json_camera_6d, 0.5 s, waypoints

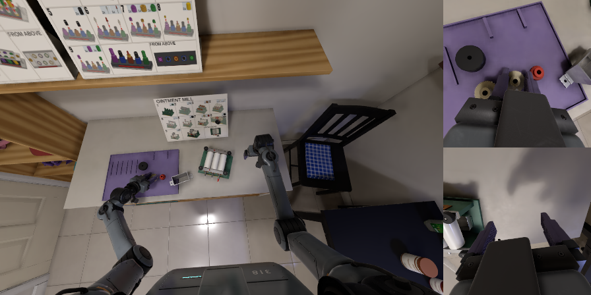R 189 51 863, 0 36 93, 100 -6 2, 94. L -422 175 900, 28 -27 92, 90 40 -16, 34. Base. Camera 943, 0 -36 -93
{"right": {"position": [0.189, 0.051, 0.863], "rotation": [-0.061, -0.930, 0.362, 0.998, -0.057, 0.022], "gripper": 0.094}, "left": {"position": [-0.422, 0.175, 0.900], "rotation": [0.328, -0.877, -0.351, 0.903, 0.400, -0.156], "gripper": 0.034}, "base": [0.000, 0.000, 0.000]}

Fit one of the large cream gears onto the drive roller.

{"right": {"position": [0.189, 0.052, 0.863], "rotation": [-0.061, -0.930, 0.362, 0.998, -0.057, 0.022], "gripper": 0.094}, "left": {"position": [-0.422, 0.177, 0.904], "rotation": [0.328, -0.878, -0.350, 0.903, 0.400, -0.155], "gripper": 0.000}, "base": [0.000, 0.000, 0.000]}
